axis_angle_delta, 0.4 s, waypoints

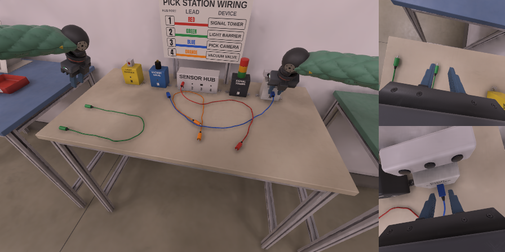R 824 -473 934, 42 -13 -90, -30 -95 0, 32. L 882 426 994, 16 40 -90, 94 -35 0, 32. Camera 147 -9 1385, 72 -6 -69, -9 -100 0

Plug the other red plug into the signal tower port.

right position: -4.4 2.8 2.5; rotation: 0.00 0.02 -1.00 23.1
left position: -0.1 0.1 0.0; rotation: -0.13 -0.86 0.50 0.1
